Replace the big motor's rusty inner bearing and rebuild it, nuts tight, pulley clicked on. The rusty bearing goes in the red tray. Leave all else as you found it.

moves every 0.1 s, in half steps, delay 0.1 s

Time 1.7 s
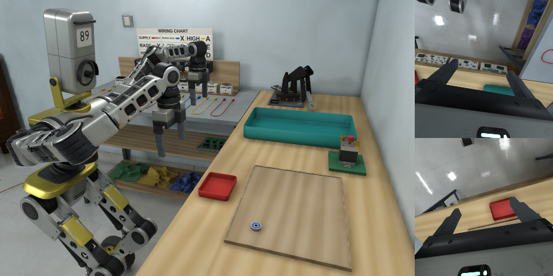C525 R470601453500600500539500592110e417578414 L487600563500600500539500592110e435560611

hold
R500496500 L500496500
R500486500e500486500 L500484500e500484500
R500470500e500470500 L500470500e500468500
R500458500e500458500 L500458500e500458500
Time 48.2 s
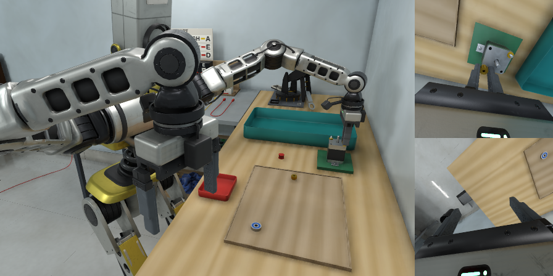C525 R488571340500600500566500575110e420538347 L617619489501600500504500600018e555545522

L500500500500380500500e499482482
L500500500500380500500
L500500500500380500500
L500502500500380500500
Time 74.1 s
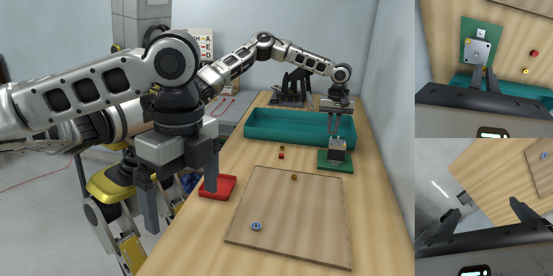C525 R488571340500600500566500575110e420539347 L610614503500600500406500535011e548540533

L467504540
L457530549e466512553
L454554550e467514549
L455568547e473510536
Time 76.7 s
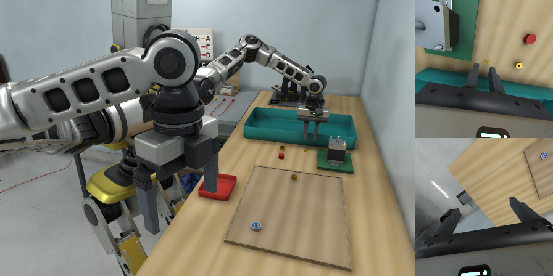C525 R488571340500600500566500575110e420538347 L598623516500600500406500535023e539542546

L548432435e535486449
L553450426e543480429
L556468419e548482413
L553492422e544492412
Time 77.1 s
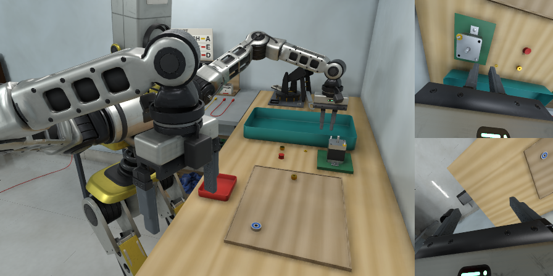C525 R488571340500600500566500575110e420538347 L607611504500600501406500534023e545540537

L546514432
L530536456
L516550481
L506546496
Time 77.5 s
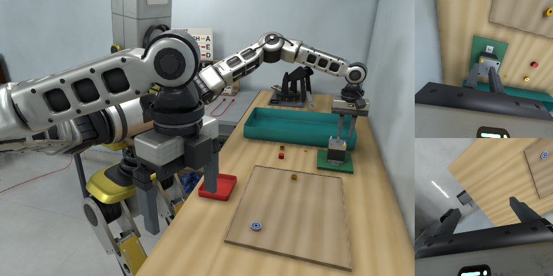C525 R488571340500600500566500575110e420539347 L616613489499600501406499534023e554540520

L502532501
L499516502
L500506500
hold
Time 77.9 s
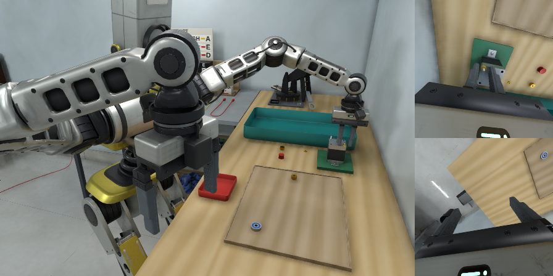C525 R488571340500600500566500575110e420539347 L617621489500600500406500534023e555543519

hold
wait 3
L502500501498500499477
hold
L500500500500500500500
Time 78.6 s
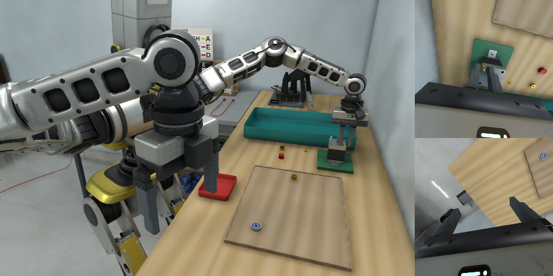C525 R488571340500600500566500575110e420539347 L617621489500600500406500534011e555543520

hold
L500496500
L500490500
L500476500
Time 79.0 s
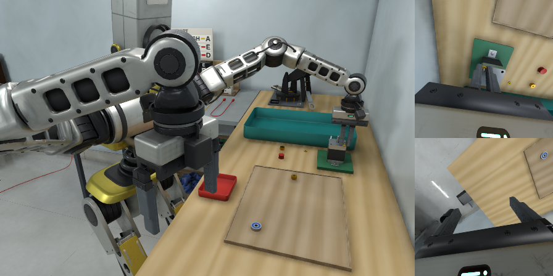C525 R488571340500600500566500575110e420539347 L617620489500600500406500534011e555543520

L500462500
L488460502
L470470505
L449488510
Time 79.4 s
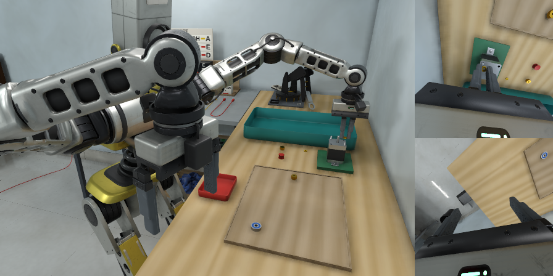C525 R488571340500600500566500575110e420539347 L615613489501600500406501534011e554540521

L430504513
L417520514e463490561
L412532514
L412544514
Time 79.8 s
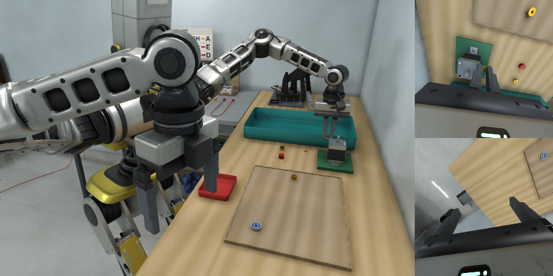C525 R488571340500600500566500575110e420539347 L600615492501600500406501534011e546537533

L418556512
L426564511
L440572510
L457572506
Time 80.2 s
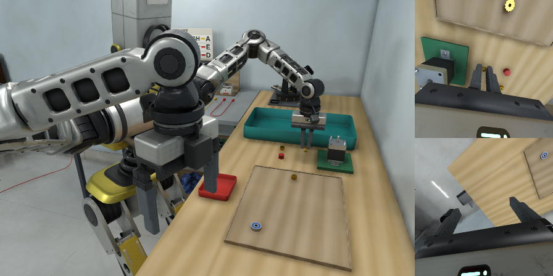C525 R488571340500600500566500575110e420539347 L581629495501600500406501534011e540540543

L475566503e512516498
L488552502
L497536501
L500520500
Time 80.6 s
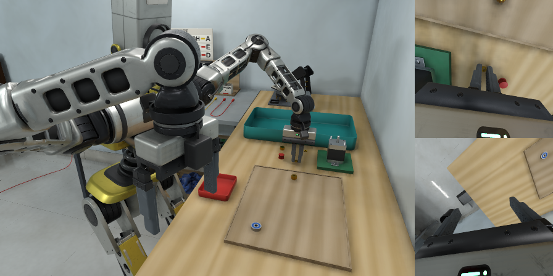C525 R488571340500600500566500575110e420539347 L578641495500600500406500534011e543544543

L500508500
L500502500
hold
hold
L500500500500500500540
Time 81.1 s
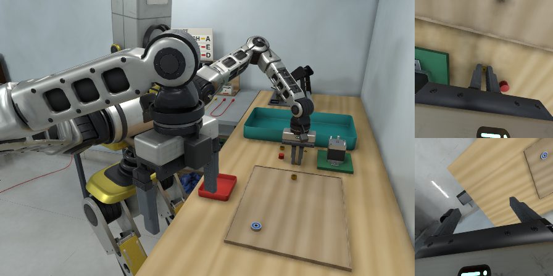C525 R488571340500600500566500575110e420539347 L578642495500600500406500534011e543545543

L500500500500500500540
L500500500500500500540
L500500500500500500521
hold
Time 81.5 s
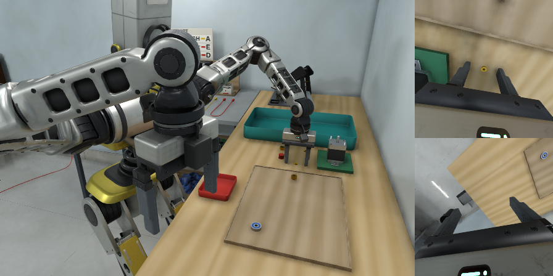C525 R488571340500600500566500575110e420539347 L578642495500600500406500534071e543545543

hold
L500492500
L500480500
L504458500
L513434501
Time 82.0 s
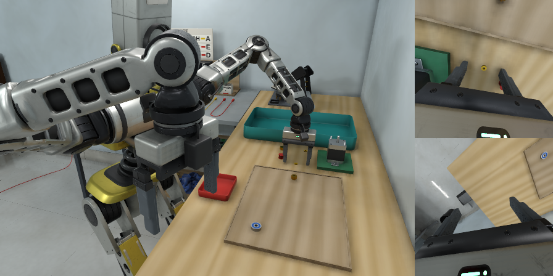C525 R488571340500600500566500575110e420539347 L578640495500600500406500534071e543544543

L527418502
L542412502
L558416500
L571424500e513488477
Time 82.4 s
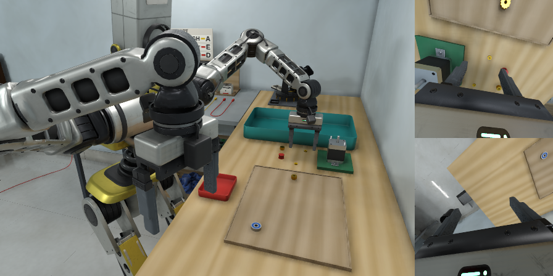C525 R488571340500600500566500575110e420539347 L583624495501600500406501534071e539538544

L581442502e525492465
L587460503e534498453
L584488501
L575520502
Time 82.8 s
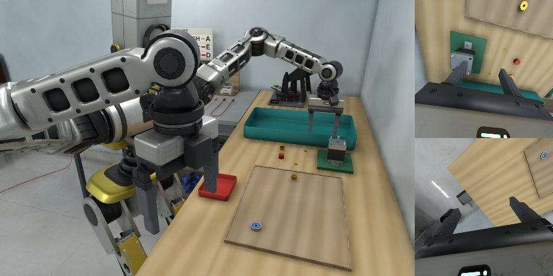C525 R488571340500600500566500575110e420539347 L603610496500600500406500534071e546537534

L558544501
L536556501
L519554501
L506540500
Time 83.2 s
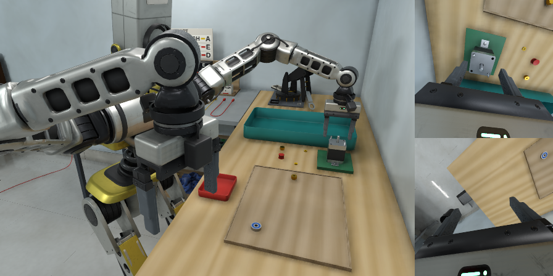C525 R488571340500600500566500575110e420538347 L613618496500600500406500534071e552542527

L502524501
L500510500
hold
hold
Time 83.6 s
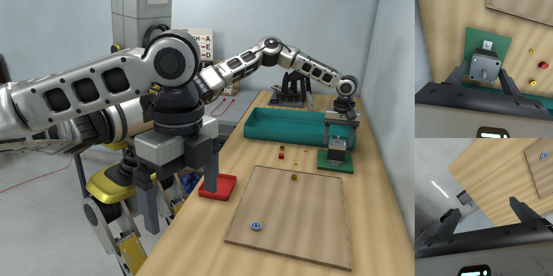C525 R488571340500600500566500575110e420538347 L614624496500600500406500534071e553544527

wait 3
L500502500500500500460
L500502500500500500460
L500500500500500500460
L500500500500500500490
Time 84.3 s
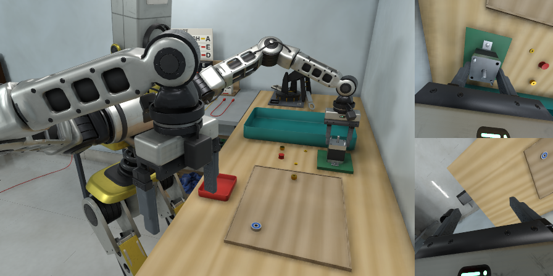C525 R488571340500600500566500575110e420538347 L614624496500600500406500534057e553544527

L500496500500500500490
L500488500500500500490
L500476500
L500460500
L500444500
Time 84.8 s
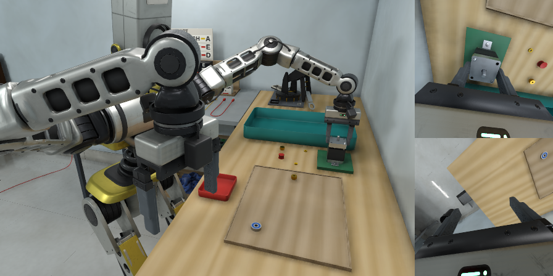C525 R488571340500600500566500575110e420538347 L614621496500600500406500534057e552543527

L500436500
L492436503
L479444509
L460466519
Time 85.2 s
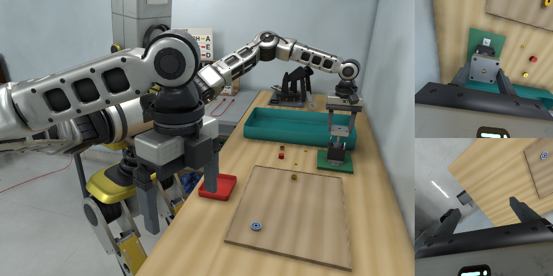C525 R488571340500600500566500575110e420538347 L613609496501600500406501534057e550539528

L441494528501500503500e463494554
L432524531e460506563
L428548529e461520564
L433568527e467522551
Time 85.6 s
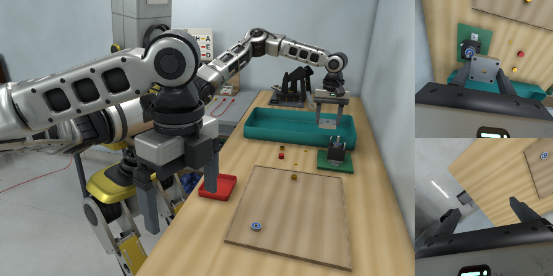C525 R488571340500600500566500575110e420538347 L602606502500600500406500534057e542538540

L444580523e475516535
L456584519
L466586514
L479582509
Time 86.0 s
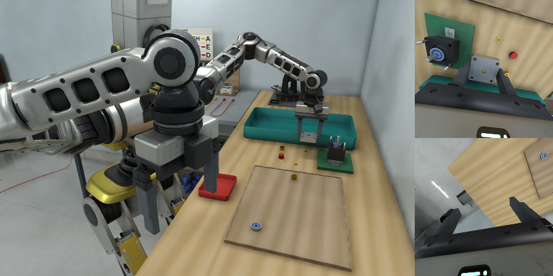C525 R488571340500600500566500575110e420538347 L589623507500600500406500534057e537542548

L490570504
L495552502
L497534501
L500520500
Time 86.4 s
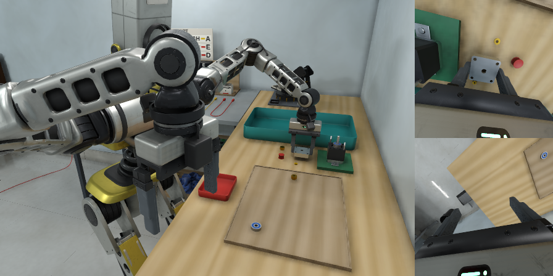C525 R488571340500600500566500575110e420538347 L586639508499600500406499534057e539549549

hold
L500502500
hold
hold
L500500500500500500515
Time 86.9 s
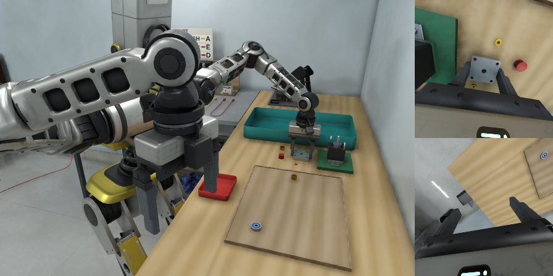C525 R488571340500600500566500575110e420538347 L586641508500600500406500534057e540550549

L500500500500500500514
hold
hold
L500492500
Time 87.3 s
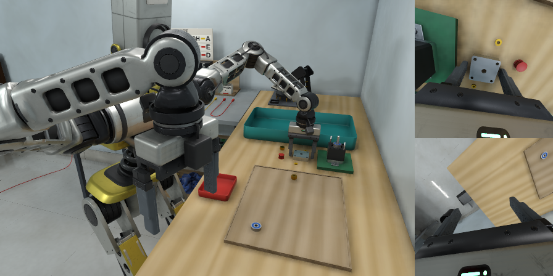C525 R488571340500600500566500575110e420538347 L586641508500600500406500534071e540550549

L500478500
L503454499
L509426495
L521408491e488464493
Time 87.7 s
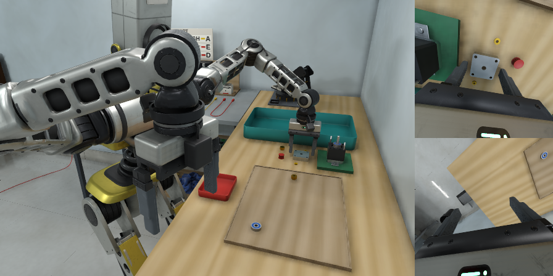C525 R488571340500600500566500575110e420538347 L586636508500600500406500534071e538547549

L536404486
L552412478
L569424472e536494458
L578452467500500500500e547486437
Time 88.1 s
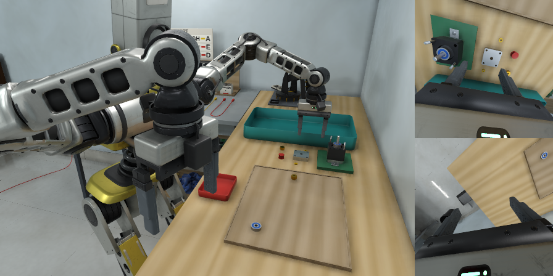C525 R488571340500600500566500575110e420539347 L594616505500600500406500534071e538542547

L579486463
L569518467
L550544477
L529552488
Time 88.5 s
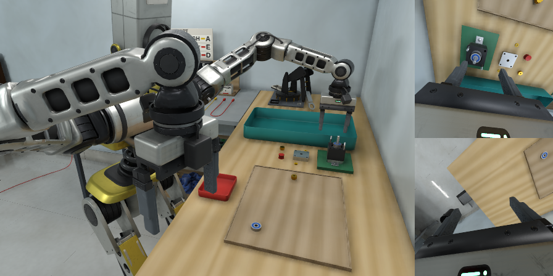C525 R488571340500600500566500575110e420538347 L610612498499600501406499534071e549541532

L512544496
L504528501
L500512500
L500504500
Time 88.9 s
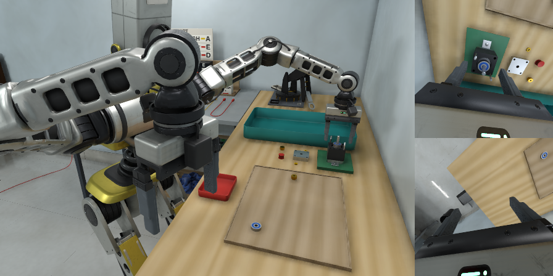C525 R488571340500600500566500575110e420538347 L614620496500600500406500534071e553544528

hold
hold
L500500500500500500460
L500500500500500500460
L500500500500500500460
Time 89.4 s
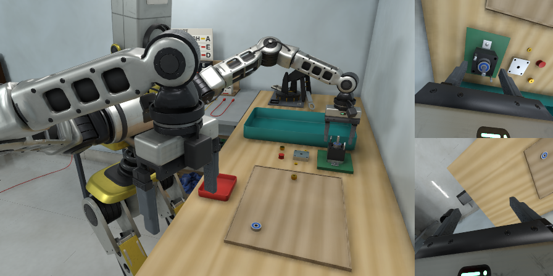C525 R488571340500600500566500575110e420538347 L614621496500600500406500534053e553544528

L500500500500500500462
hold
hold
L500496500
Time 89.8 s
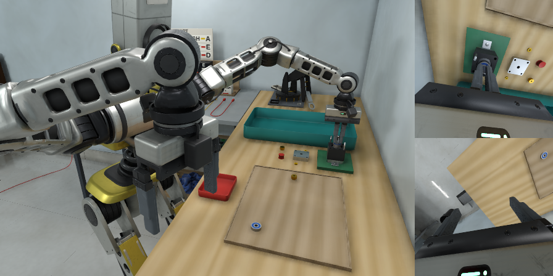C525 R488571340500600500566500575110e420538347 L614621496500600500406500534007e553544528

L500488500
L500474500
L500456500
L500442500
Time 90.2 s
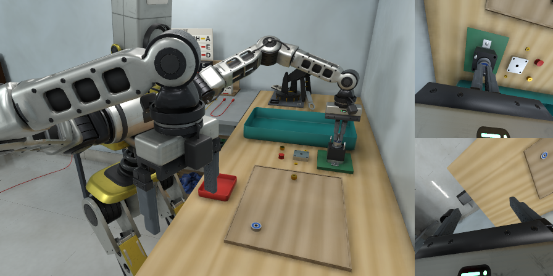C525 R488571340500600500566500575110e420538347 L614616496500600500406500534007e552543528

L500432500
L495430502
L483432506
L466450514
